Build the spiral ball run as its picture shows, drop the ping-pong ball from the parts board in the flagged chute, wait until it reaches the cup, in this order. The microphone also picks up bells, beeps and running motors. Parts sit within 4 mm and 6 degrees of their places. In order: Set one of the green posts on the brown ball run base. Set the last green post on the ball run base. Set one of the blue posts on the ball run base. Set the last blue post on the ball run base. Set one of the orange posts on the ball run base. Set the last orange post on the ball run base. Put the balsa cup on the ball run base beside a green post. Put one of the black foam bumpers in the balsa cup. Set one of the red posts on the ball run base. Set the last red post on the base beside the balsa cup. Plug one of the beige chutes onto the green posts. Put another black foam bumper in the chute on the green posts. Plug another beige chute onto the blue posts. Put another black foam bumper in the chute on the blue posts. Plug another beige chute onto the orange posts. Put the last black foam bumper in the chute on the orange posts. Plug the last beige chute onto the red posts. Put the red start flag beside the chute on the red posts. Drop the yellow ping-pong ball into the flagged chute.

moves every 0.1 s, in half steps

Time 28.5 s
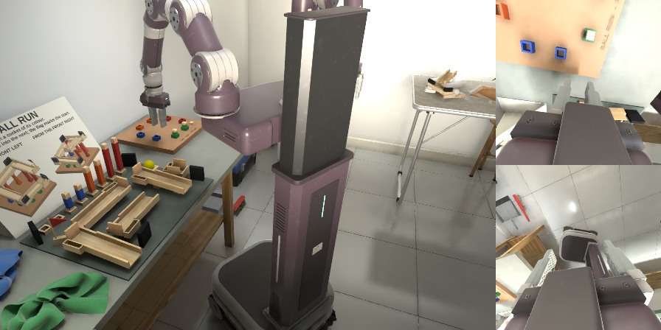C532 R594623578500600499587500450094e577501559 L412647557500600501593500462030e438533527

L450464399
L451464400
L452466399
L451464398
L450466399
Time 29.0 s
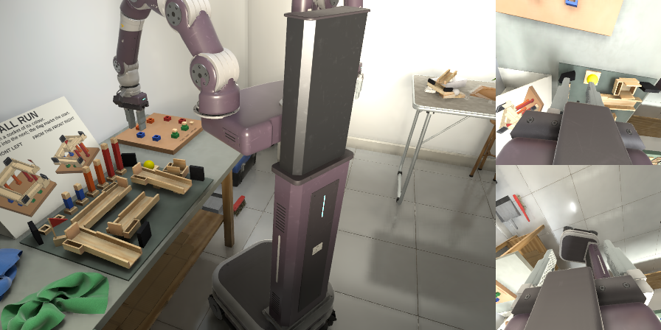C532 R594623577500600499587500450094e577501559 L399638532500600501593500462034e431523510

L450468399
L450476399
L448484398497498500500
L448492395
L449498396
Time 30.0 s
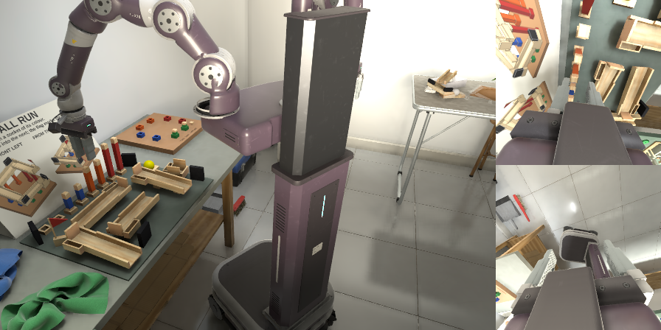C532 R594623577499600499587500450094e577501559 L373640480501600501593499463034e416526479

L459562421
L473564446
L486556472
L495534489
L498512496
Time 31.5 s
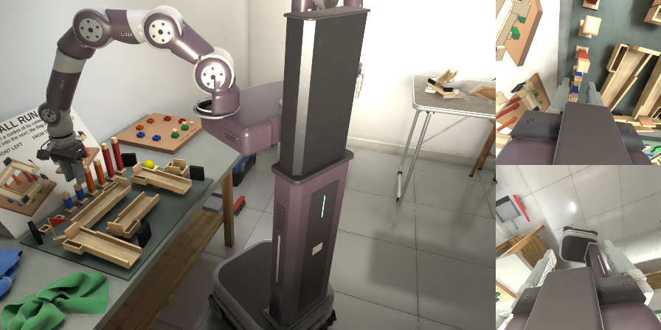C532 R594623577500600499587500450094e577501559 L367654471500600500593500463034e409539472

L500522500
L500532500
L498532499
L500530500
L500526500
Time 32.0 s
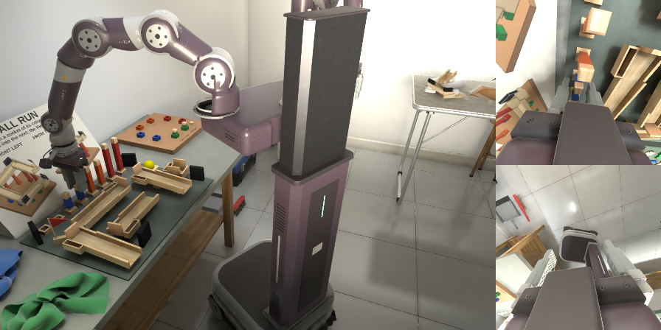C532 R594623577500600499587500450094e577501559 L367661471501600500593500463034e407546472

hold
L502504501
L500498500
L501498498500500500466
L501498498
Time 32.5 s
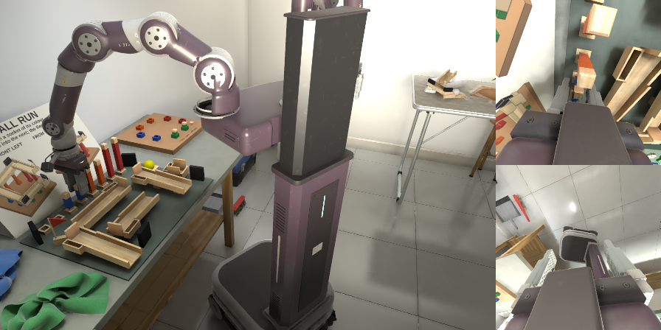C532 R594623577500600499587500450094e577501559 L367664471500600500593500463024e406548472

hold
hold
L502494501
L502474501
L502448501
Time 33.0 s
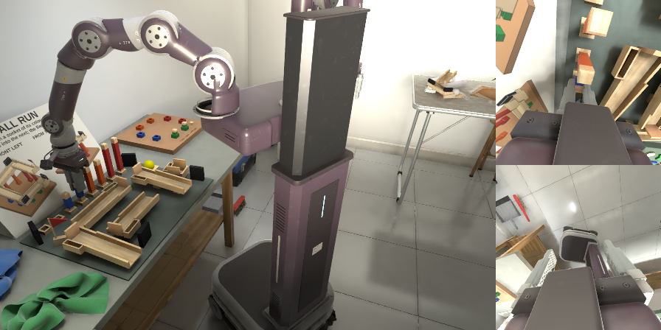C532 R594623577500600499587500450094e577501559 L367660471500600500593500463015e407546472

L504418508
L508396516
L511388525
L516392536
L523412556
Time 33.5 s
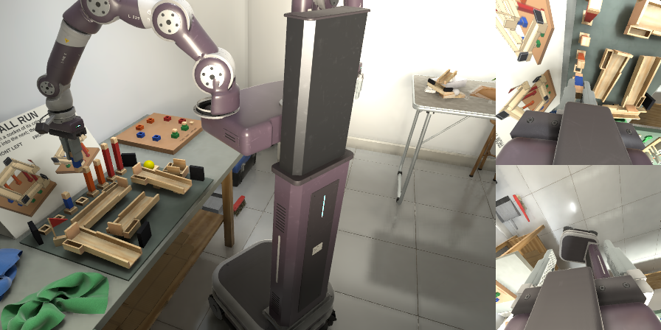C532 R594623577500600499587500450094e577501559 L369634477499600500593501463015e415526475

L531430577
L536446593
L538456601
L538470604
L540482605
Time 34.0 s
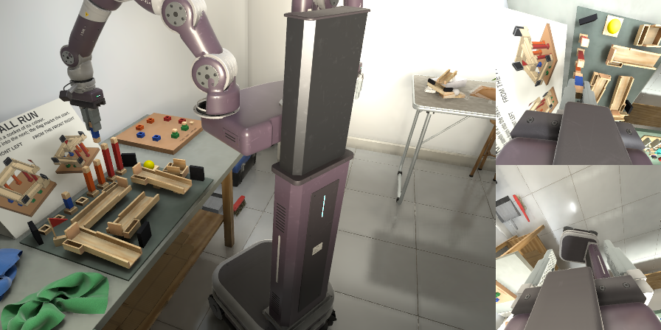C532 R594623577500600499587500450094e577501559 L379623502500600499593500463015e425515487

L540492608
L540502608
L540516605
L536532603
L536544600
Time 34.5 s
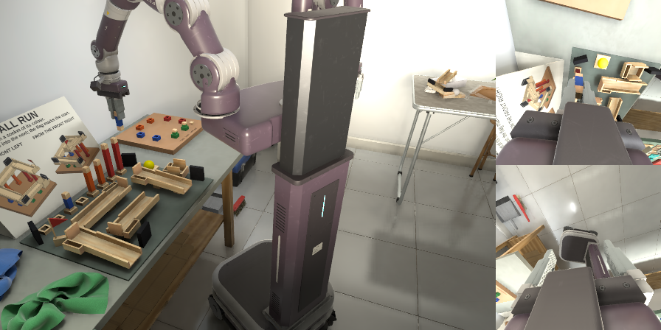C532 R594623577500600499587500450094e577501559 L389627529500600499593499463015e430517503

L536552597
L535554595
L535554595503502502500
L536554597
L535554595503500500500
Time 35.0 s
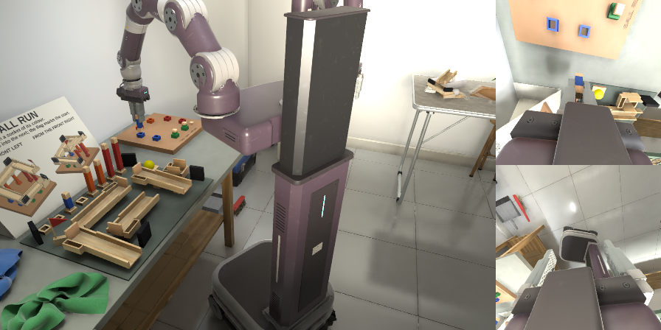C532 R594623577500600499587500450094e577501559 L398641554500600499593500462015e431530519

L535554595
L533554591
L527548572
L519538549
L510520524
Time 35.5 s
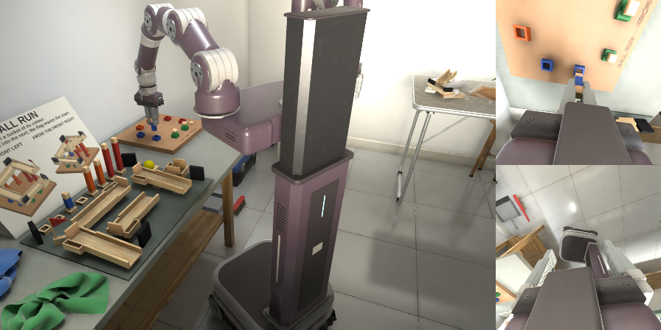C532 R594623578500600499587500450094e577501559 L404653573500600499593499463015e434545532

L505508506
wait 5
L500498497
hold
hold
hold
L500500497
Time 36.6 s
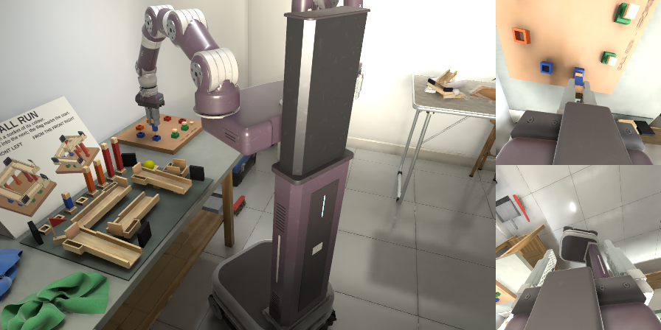C532 R594623578500600499587500450094e577501559 L405653573500600500593500463015e434546533

L500502497
L501506498500502500500
L501508498
L502510497
L500510497
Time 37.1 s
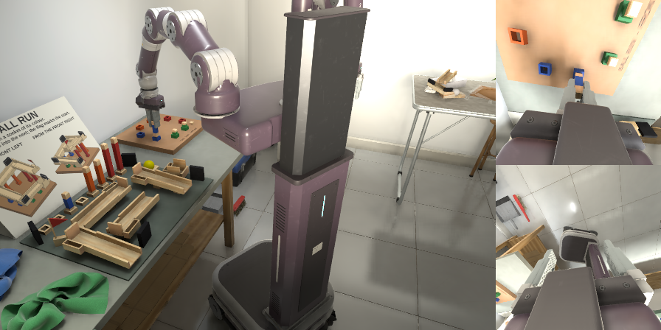C532 R594623578500600499587500450094e577501559 L405656573500600500592500462015e434548533

L500510497
L500510497
L501510498
L501510498
L501510498
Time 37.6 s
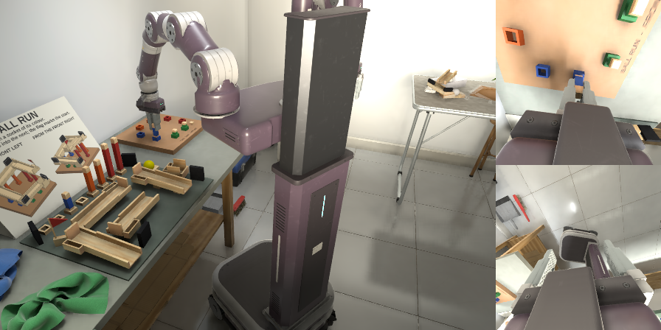C532 R594623578500600499587500450094e577501559 L405659573500600500592500462015e434550534

L500508497
hold
hold
L500498497
hold
hold
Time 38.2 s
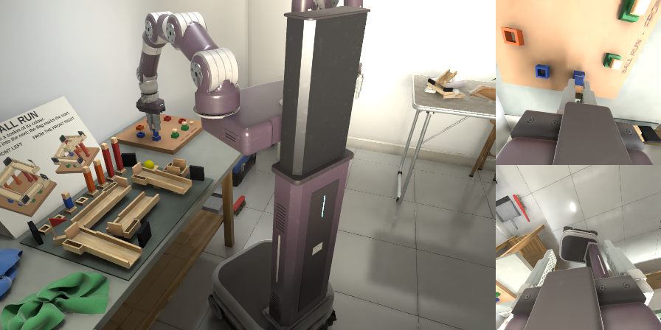C532 R594623578500600499587500450094e577501559 L405659573500600500592500462015e433551534

L501498498
L501498498500500500515
L501500498
hold
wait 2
L500500497
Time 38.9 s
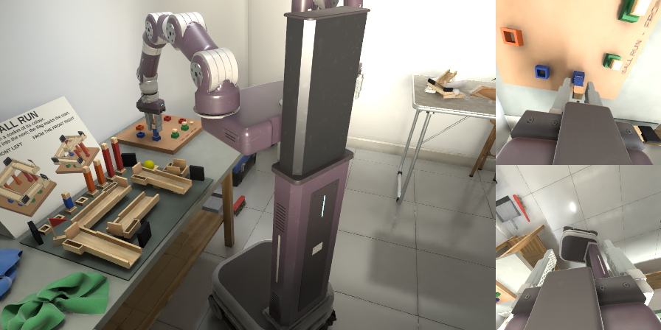C532 R594623578500600499587500450094e577501559 L405659573500600500592500462030e433551534

L500492497
L500470497
L499448492500498500500
L494428478500492500500
L486424458500484500500
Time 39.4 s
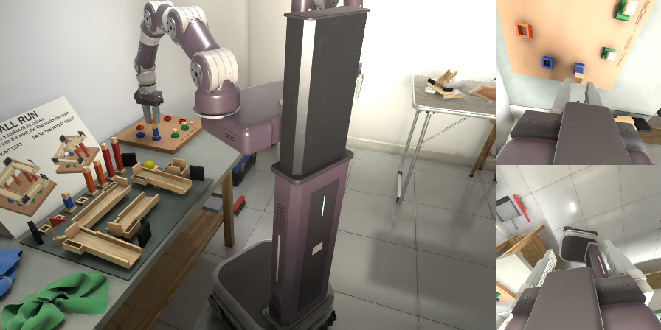C532 R595623578500600499587500450094e577501559 L404648570500600500594500465030e434543532

L476444431500472500500
L467466412500466500500
L466476404500462500500
L466474404500462500504
L466474404498462499500
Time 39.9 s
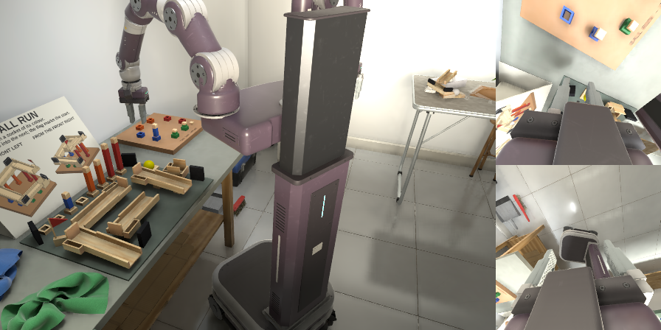C532 R594623577500600499587500450094e577501559 L395639548500600501600500496034e431529518

L466474404498462499500
L466476404498462499500
L466478404500462500500
L466482404500462500500
L468486405497462500500
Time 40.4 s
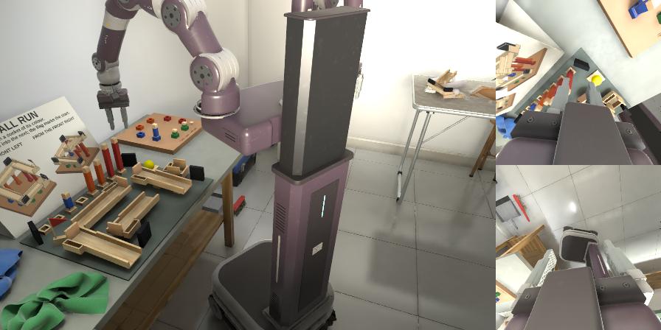C532 R594623577500600499587500450094e577501559 L386634524500600501596500530034e426522503

L468492405497462500500
L468498405498462499500
L466500404498462499500
L463500404499462502500
L465504405499462502500
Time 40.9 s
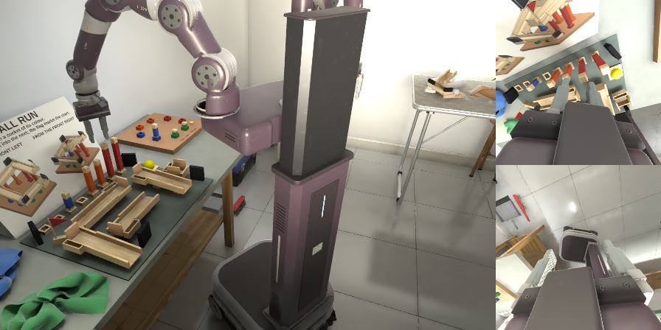C532 R594623577500600499587500450094e577501559 L377633499500600501580499560034e421522489

L465512405499464502500
L467524407497464500500
L466532404497462500500
L466538404499462502500
L467544407499462502500
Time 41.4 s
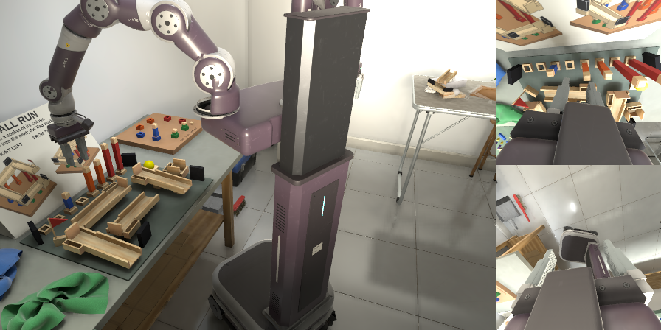C532 R594623577499600499587500450094e577501559 L369641475500600501556499583034e414528476

L467554412499464502500
L470558422499468502500
L479552440499476502500
L487538461499484502500
L494518481
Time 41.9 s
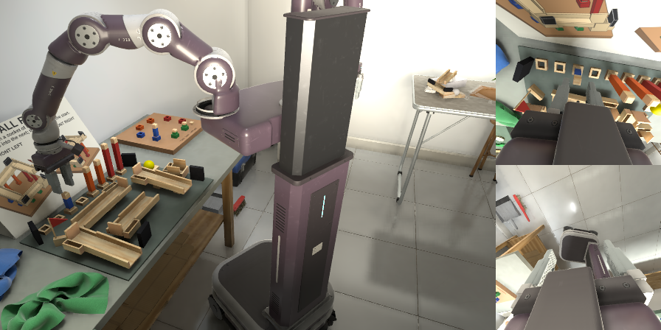C532 R594623577500600499587500450094e577501559 L363654459500600501537499593034e408542465

hold
hold
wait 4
L502498501
hold
hold
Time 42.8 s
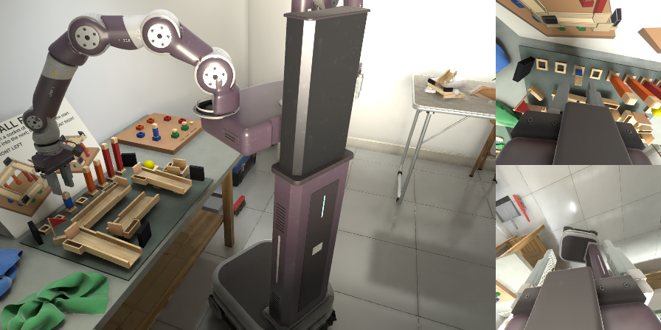C532 R594623577500600499587500450094e577501559 L363654459500600500537500593034e408542465

L500512500
L500524500
L500532500
L500532500
L502530501
